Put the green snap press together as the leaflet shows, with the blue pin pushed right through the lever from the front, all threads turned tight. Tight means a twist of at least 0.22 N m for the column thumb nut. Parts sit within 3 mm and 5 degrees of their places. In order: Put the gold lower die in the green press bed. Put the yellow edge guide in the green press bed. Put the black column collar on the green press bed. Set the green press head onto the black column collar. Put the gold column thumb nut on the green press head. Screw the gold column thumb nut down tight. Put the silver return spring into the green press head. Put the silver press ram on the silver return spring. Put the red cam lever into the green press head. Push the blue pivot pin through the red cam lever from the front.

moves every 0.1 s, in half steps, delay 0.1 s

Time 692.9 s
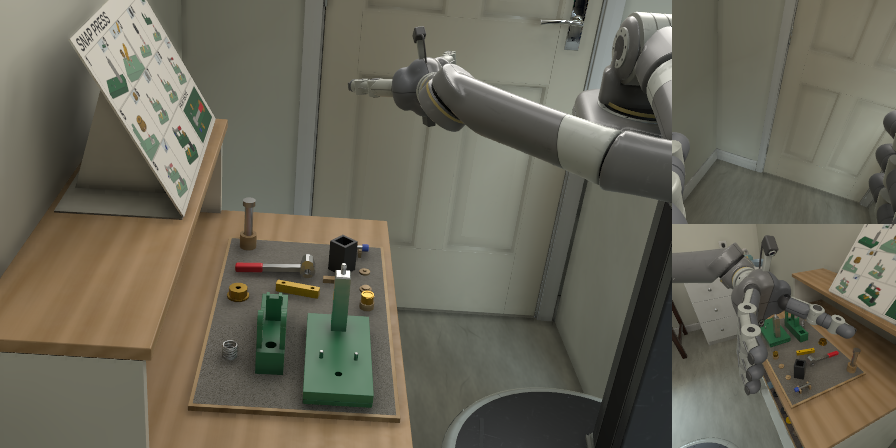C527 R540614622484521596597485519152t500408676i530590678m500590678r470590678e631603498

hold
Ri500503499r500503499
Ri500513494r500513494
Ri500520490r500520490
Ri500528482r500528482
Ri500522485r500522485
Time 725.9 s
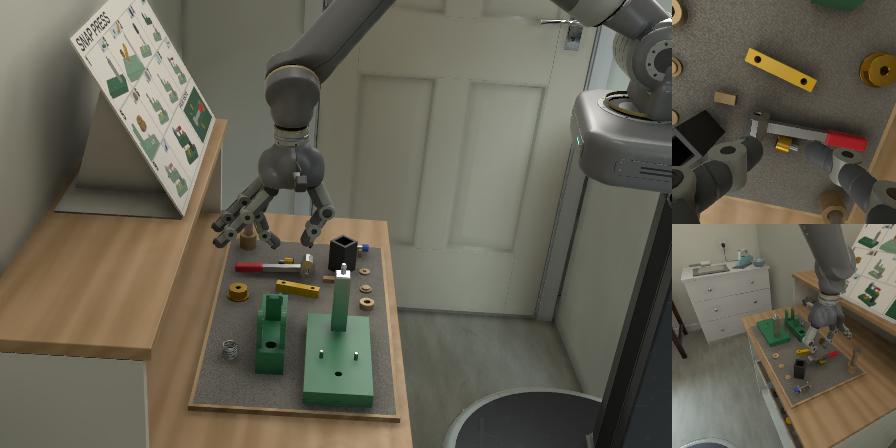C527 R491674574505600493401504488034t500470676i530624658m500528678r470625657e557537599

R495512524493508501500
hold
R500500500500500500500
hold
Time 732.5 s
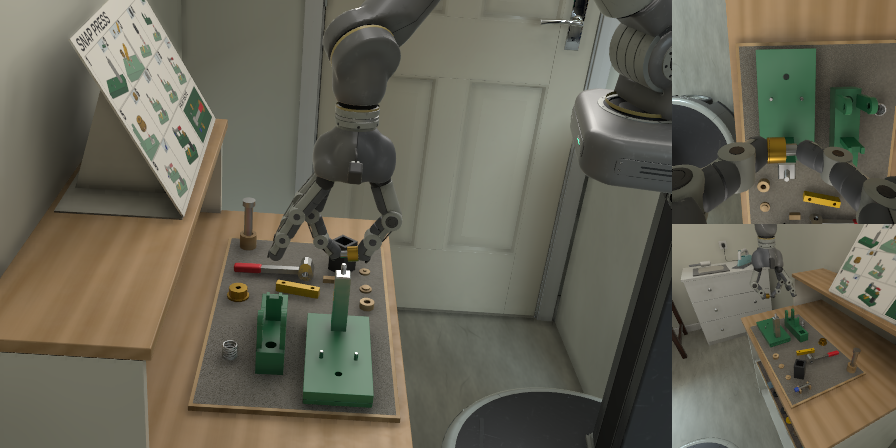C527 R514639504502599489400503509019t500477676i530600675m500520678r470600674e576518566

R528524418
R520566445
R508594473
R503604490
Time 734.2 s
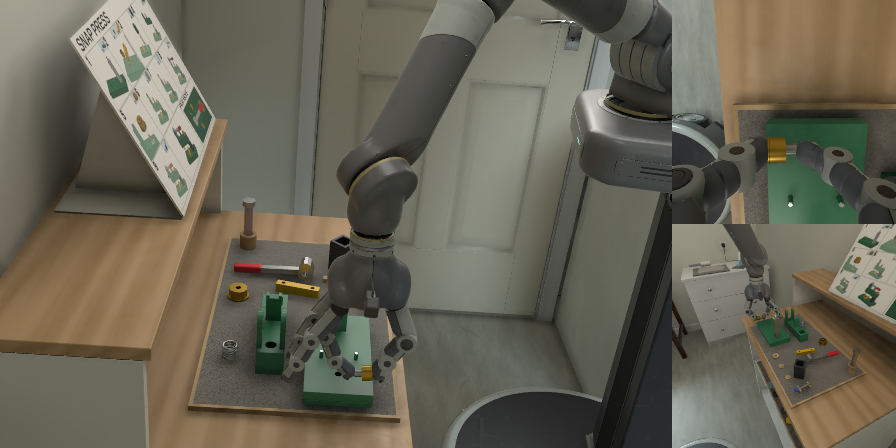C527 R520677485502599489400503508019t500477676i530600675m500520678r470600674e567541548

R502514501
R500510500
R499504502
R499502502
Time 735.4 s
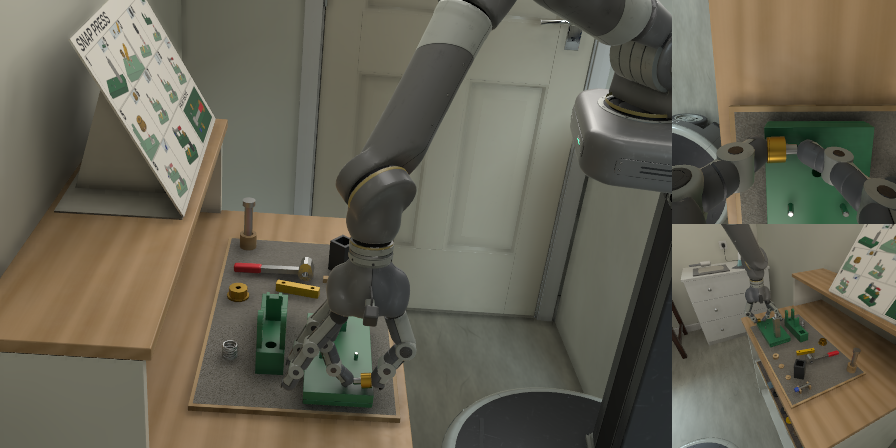C527 R520679485502599489400503508022t500476676i530600675m500521678r470600674e566543547

Rt500494500i500507496m500507500r500507496
Rt500495500i500514491m500505500r500514491
Ri500518488r500519487
Ri500517488r500517488
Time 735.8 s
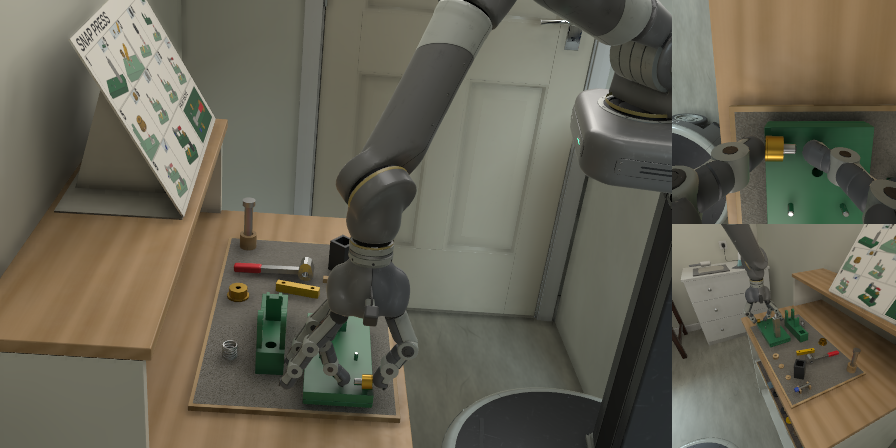C527 R520679485502599489400503508032t500471676i530605672m500527678r470606671e566543547

Ri500512491r500512491
Ri500507494r500507494
hold
Ri500502498
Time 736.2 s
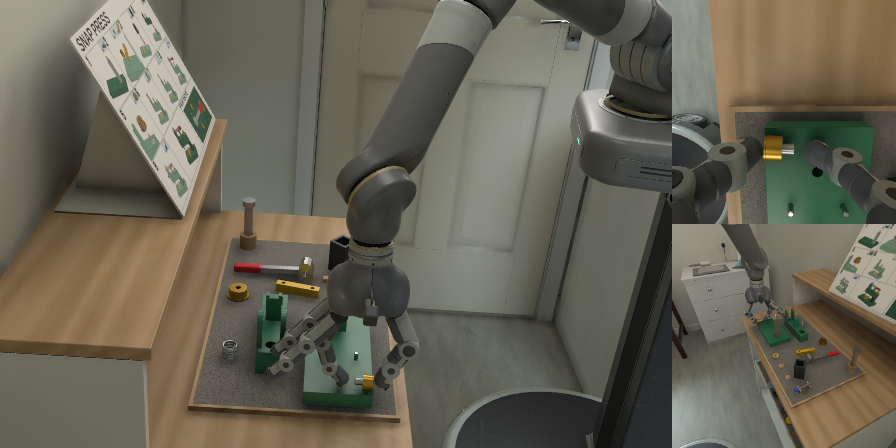C527 R520679485502599489400503508035t500470676i530623659m500528678r470623659e566543547

Rr500503497
Ri500501499r500504496
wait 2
R502496501t500501500m500499500
R502490501r500505496
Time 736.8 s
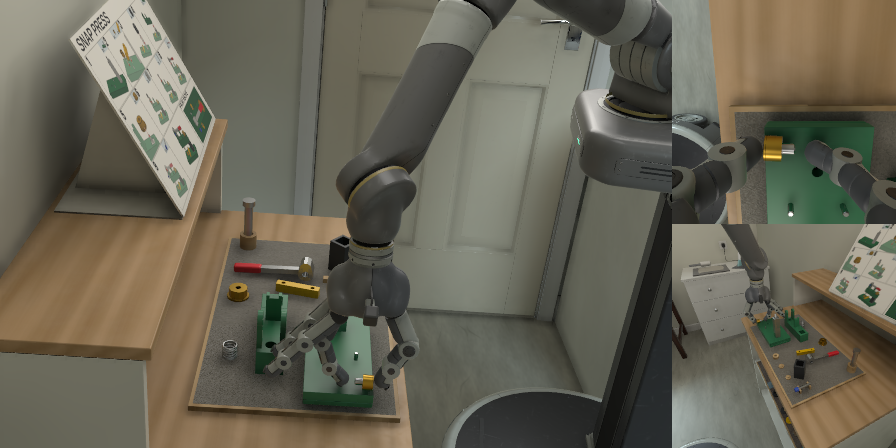C527 R520679485502599489400503508035t500470676i530625657m500528678r470622660e566543547

R503478499
R502464501r500503497
R502446501
R502430501500502500500e515458520
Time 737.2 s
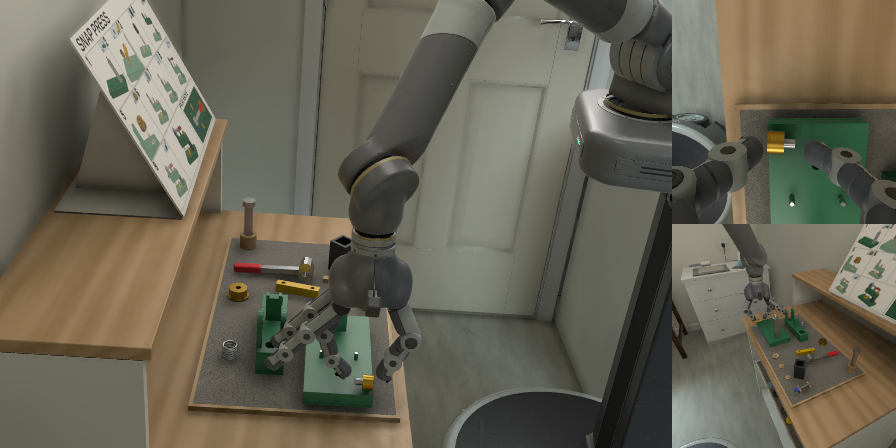C527 R520673485501599489400502508033t500470676i530625657m500527678r470625656e569537549

R502420501497510501500
R502424501495520502500
R504448500496528505500
R504472500498532508500
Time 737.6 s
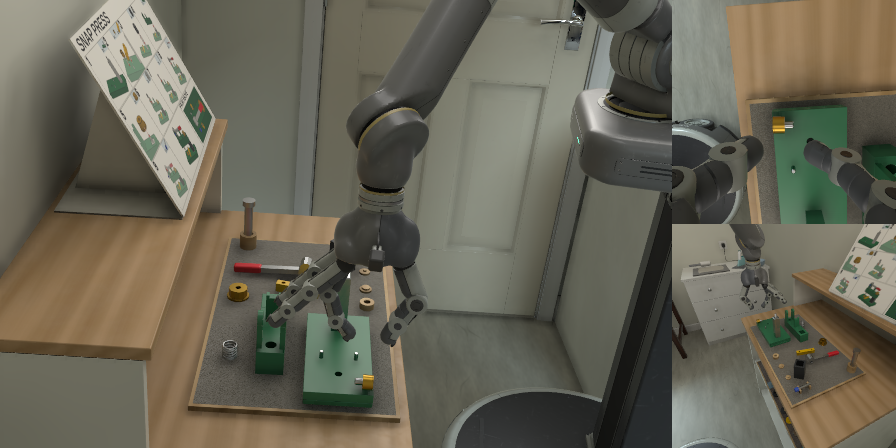C527 R521658485499599487401501516033t500470676i530625657m500527678r470625656e573528553

R505488498504532511500
R504494497506532510500
R504496497508534511500
R503494499508534511500
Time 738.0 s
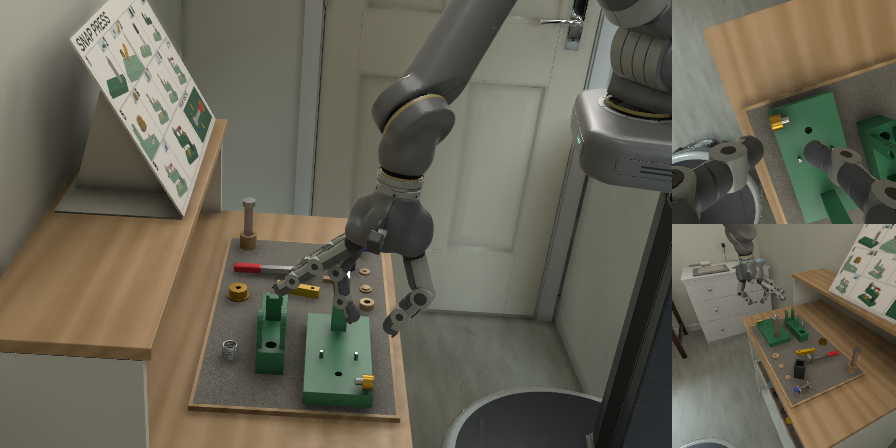C527 R522654485488599491410493543033t500470676i530625657m500527678r470625656e583522546

R504494497508532511500
R504494497506532510500
R504496497505532509500
R504496500500532509500
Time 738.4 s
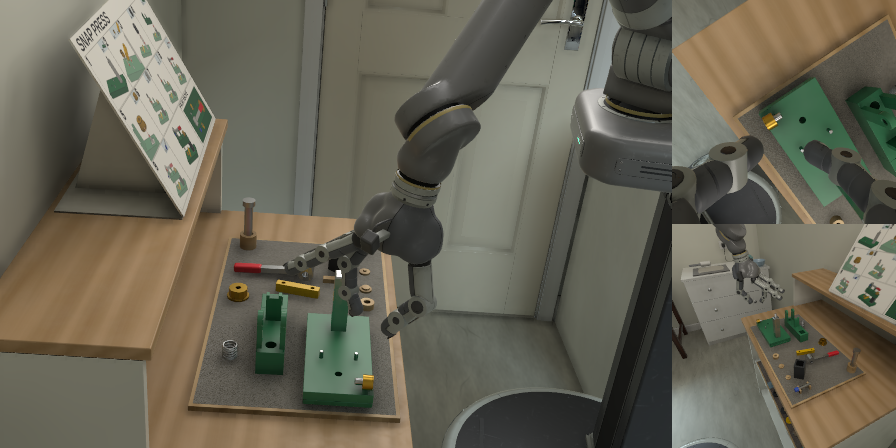C527 R522652484480598500425485564033t500470676i530625657m500527678r470625656e591522537

R504496502495530511500
R504494502492530512500
R506496501489528515500
R504496500485526517500
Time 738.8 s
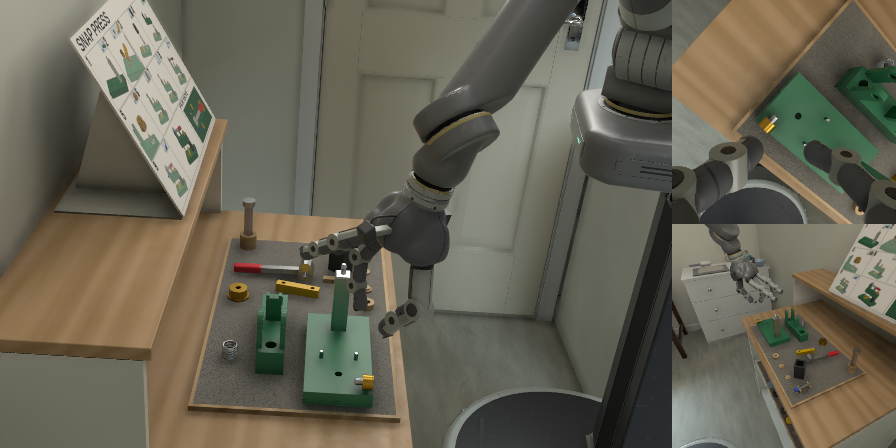C527 R522652485472596501444483581033t500470676i530625657m500527678r470625656e599520533

R504496502484526519500
R504496502484526519500
R506496501483526521500
R506498501485526522500
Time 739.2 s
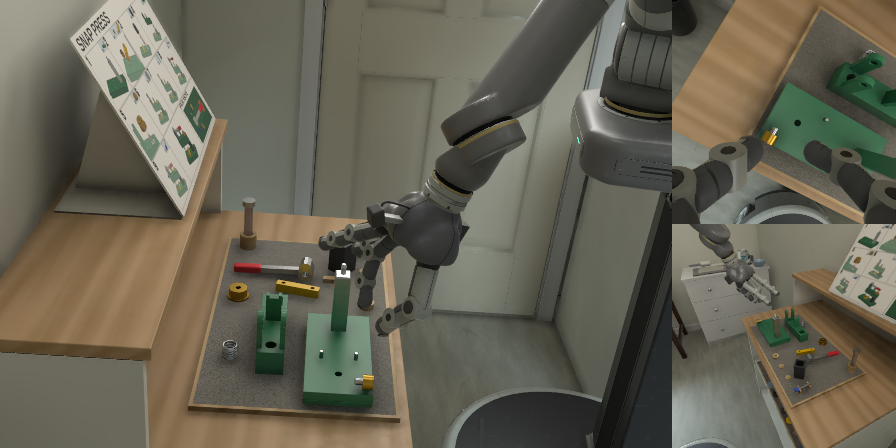C527 R523651485460592497461486591033t500470676i530625657m500527678r470625656e607519530

R504498500487526523500
R504498497489526523500
R505502498491526524500
R505508498493528523500
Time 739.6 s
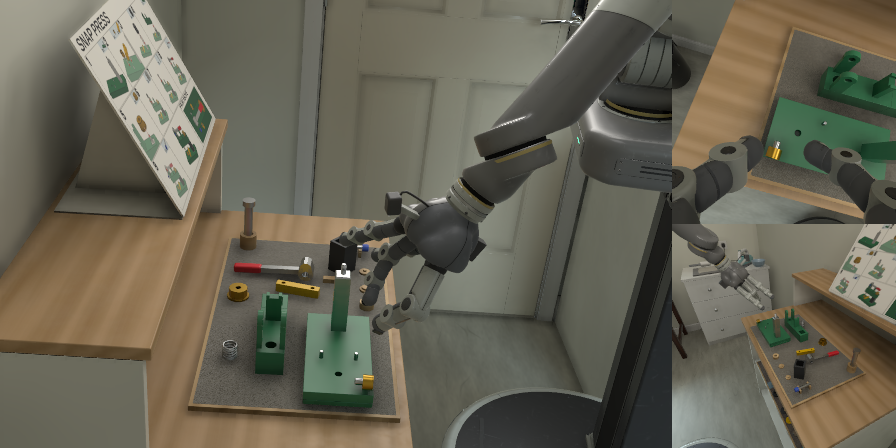C527 R524650484443582497485493599033t500470676i530625657m500527678r470625656e629526516

R504534497495528520500
R504562497499524517500
R502580501501516512500e545614444
R502580501e523594460
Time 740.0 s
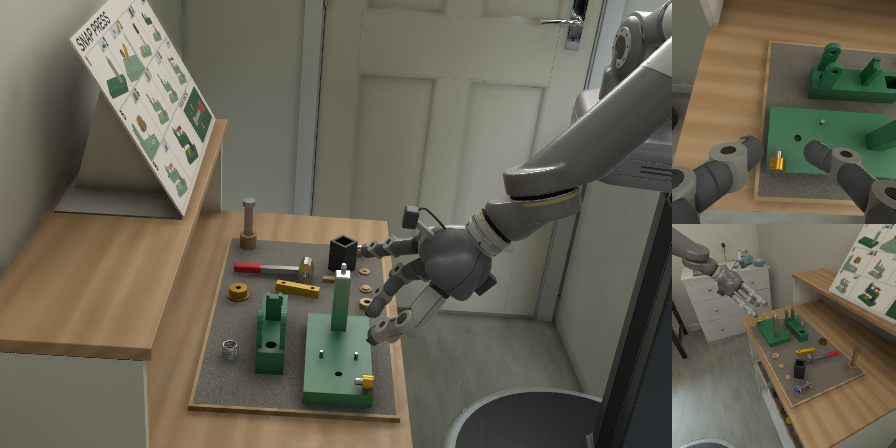C527 R524657484434575506503495600033t500470676i530625657m500527678r470625656e640541506

R499562502e507564477
R499538502e503536488
R502518501500500500500e495514496
Re500500500
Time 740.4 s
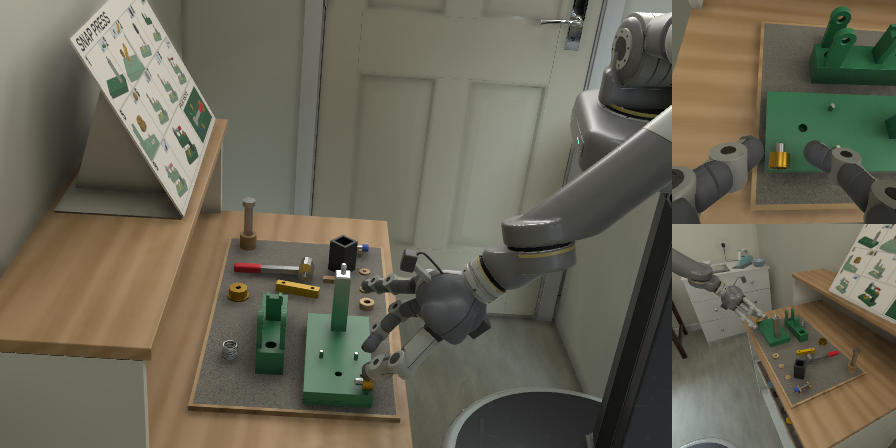C527 R524671484432573508506495600033t500470676i530625657m500527678r470625656e643556500

hold
hold
R500508500
R500516500500498500500
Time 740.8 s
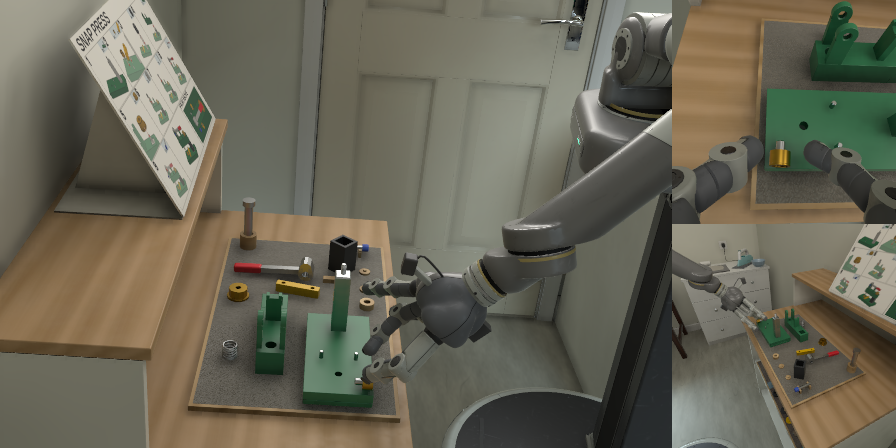C527 R524672484432573508506495600033t500470676i530625657m500527678r470625656e643557500

R500526500
R502530501500498500500
R502528501500498500500
R502522501
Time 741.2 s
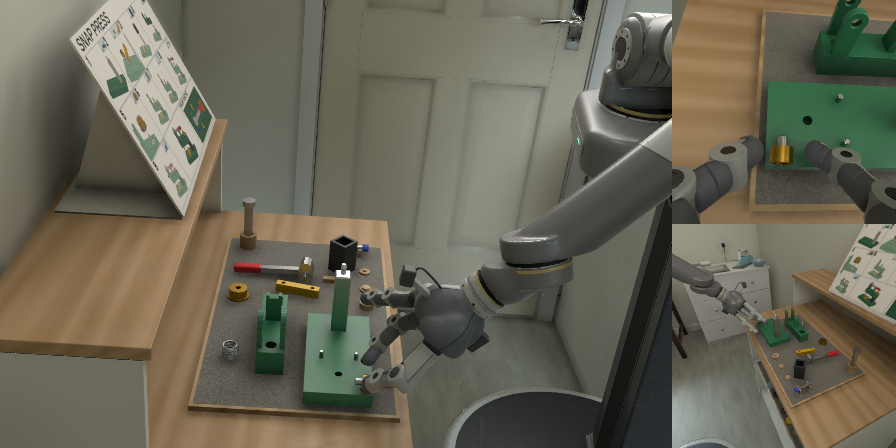C527 R525678484432573507505495600033t500470676i530625657m500527678r470625656e643562498

R500512500
R500506500
hold
hold
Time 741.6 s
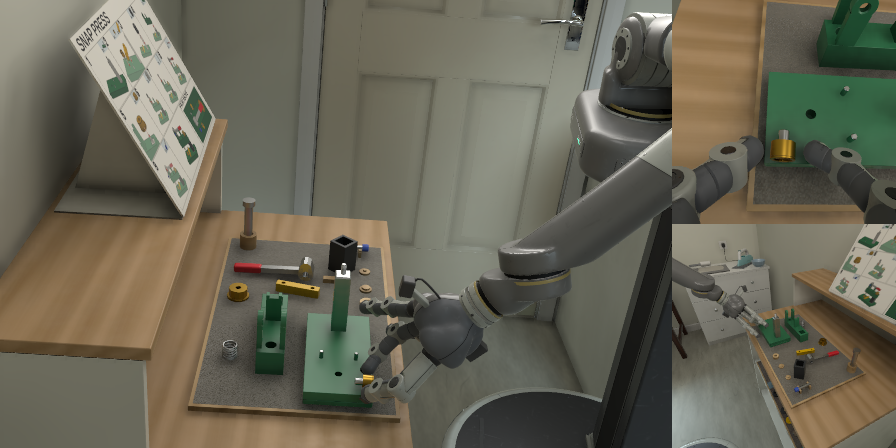C527 R525680484432573507505495600033t500470676i530625657m500527678r470625656e642563498

hold
Rt500505500m500495500
hold
Rt500505500m500494500
Rt500505500m500494500
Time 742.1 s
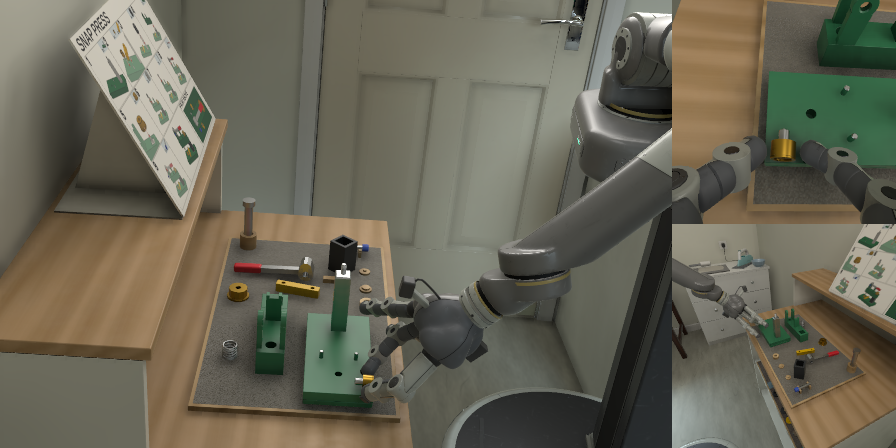C527 R525680484432573507505495600024t500475676i530625657m500523678r470625656e642563498

Rt500505500m500494500
Rt500505500m500494500
Rt500501500m500498499r500499501
Rt500504498i500497502m500492496r500497503
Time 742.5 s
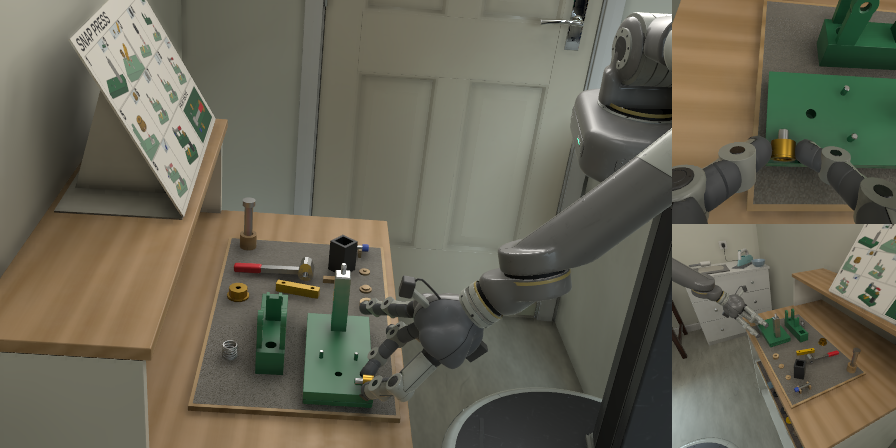C527 R525680484432573507505495600018t500478676i530625657m500519679r470625656e642563498

Rt500508496i500493506m500485493r500493506
Rt500511495i500493506m500482492r500493506
Rt500511496i500492506m500483494r500492506
Ri500492506r500492506
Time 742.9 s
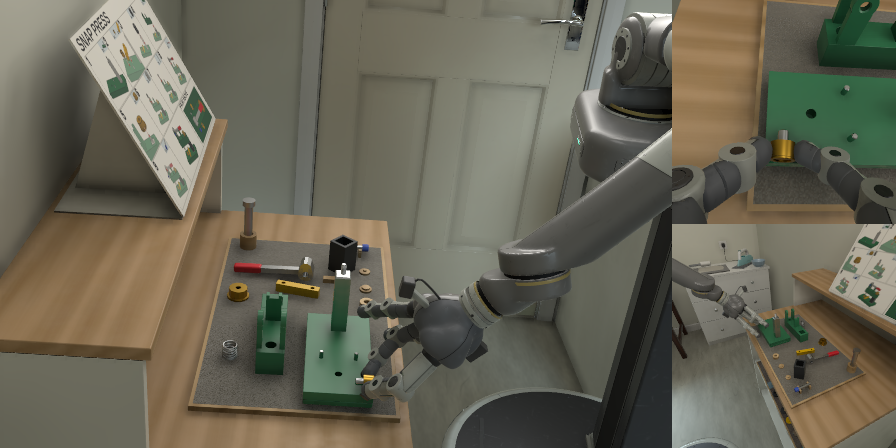C527 R525680484432573507505495600016t500478675i530617663m500518677r470618663e642563498

Ri500492506r500492506
Ri500492505r500492505
Ri500492505r500492505
Ri500492505r500492505
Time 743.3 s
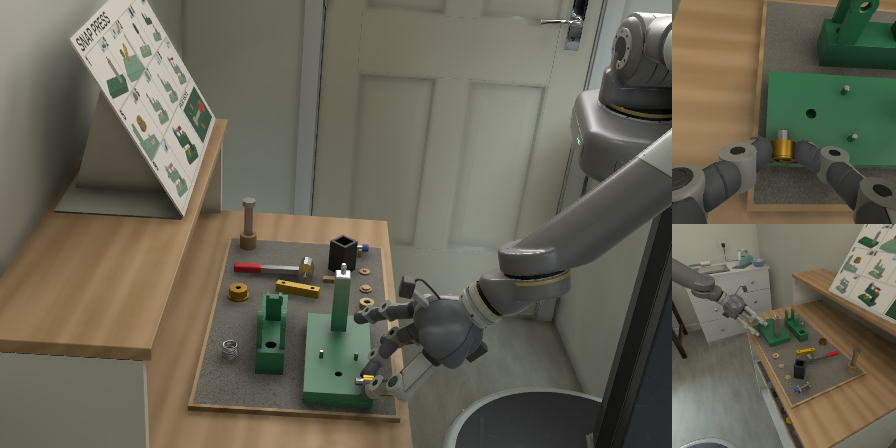C527 R525680484432573507505495600015t500478675i530609669m500517678r470609669e642563498

Ri500492505r500492505
Ri500492504r500492505
hold
hold
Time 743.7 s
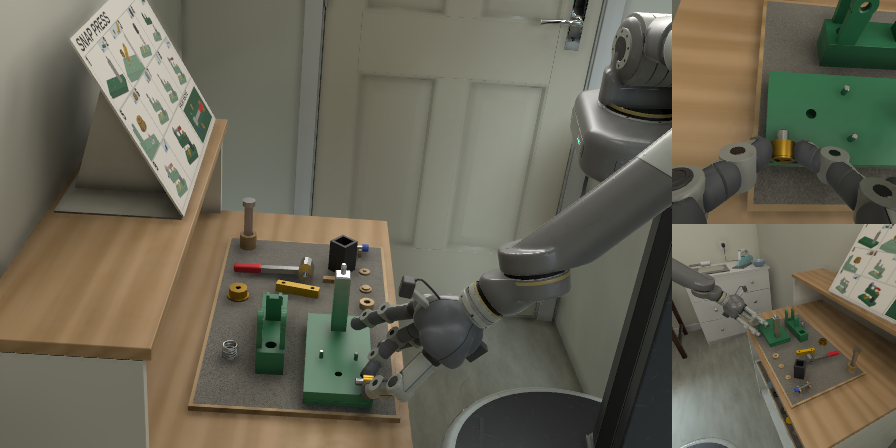C527 R525680484432573507505495600015t500478675i530598675m500517678r470599675e642563498

R500494500i500496501r500499500
R500486500500498500500
R499472502500492496500
R497462505499486488500r500498500
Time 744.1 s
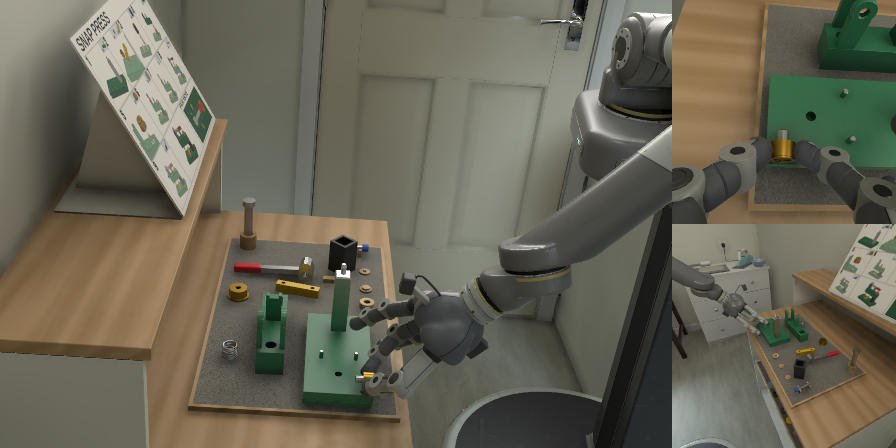C527 R525677484433574505502495600015t500478675i530594676m500517678r470598675e641559499

R494464508501478483500
R493472505502472481500r500497501
R494480504501470480500
R493486505501470479500
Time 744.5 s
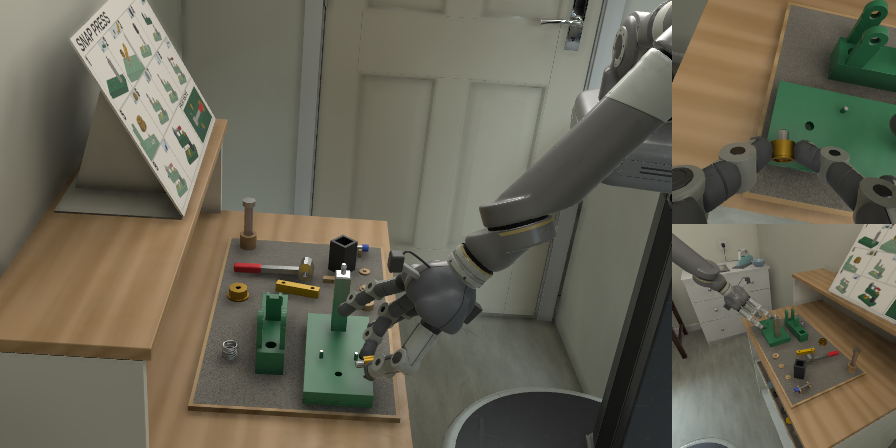C527 R524671485443582494482495598015t500478675i530594676m500517678r470595676e623539509

R491488505503470479500
R491488505505470480500
R494488504507470481500
R494488504508470479500
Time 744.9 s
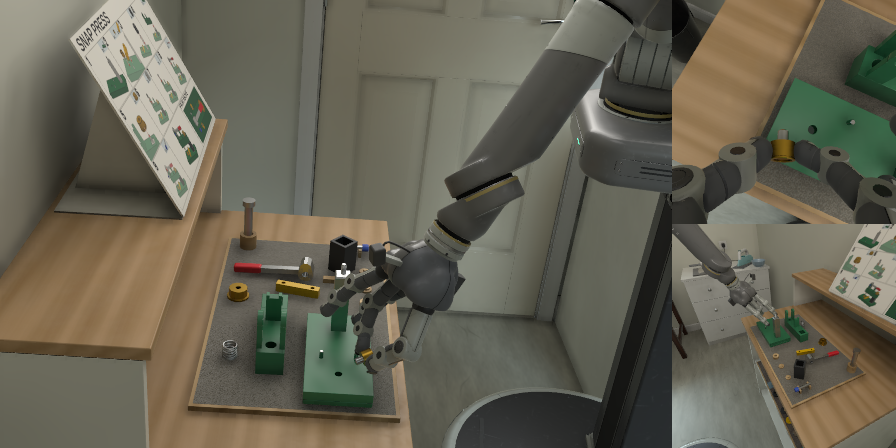C527 R522669486456589487462495592015t500478675i530594676m500517678r470595676e607529521

R492488503508470479500
R491488505509470482500
R492490503510470483500
R493492501513470482500
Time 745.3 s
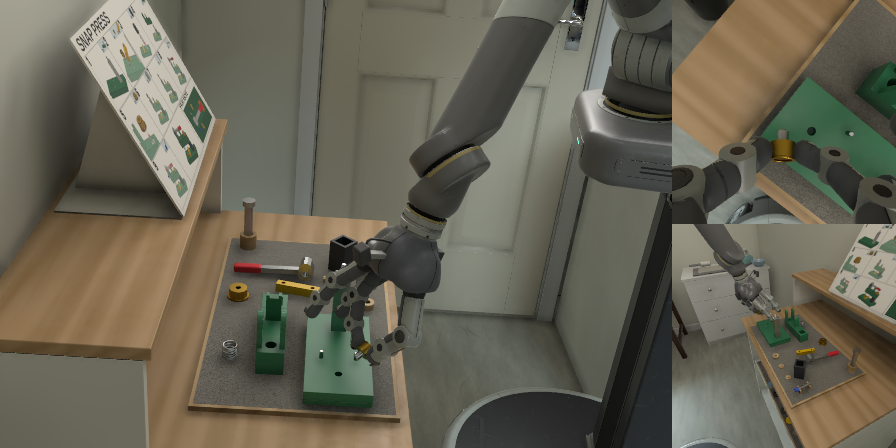C527 R521666486473595485438495578015t500478675i530594676m500517678r470595676e585525541

R492492503512470484500
R492490503512470484500
R494490504514470485500
R495492502515470487500
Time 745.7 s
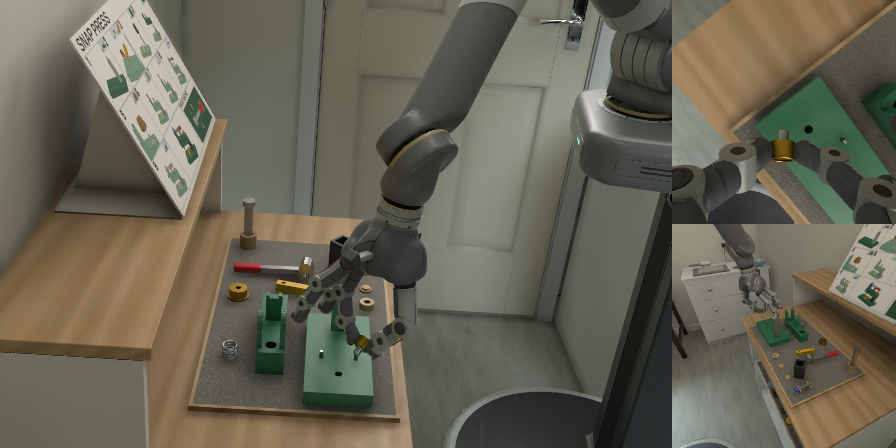C527 R520664487486599490423495564015t500478675i530594676m500517678r470595676e578527547

R495492502516470490500
R495490502517470488500
R493490501516470490500
R494492499517470493500
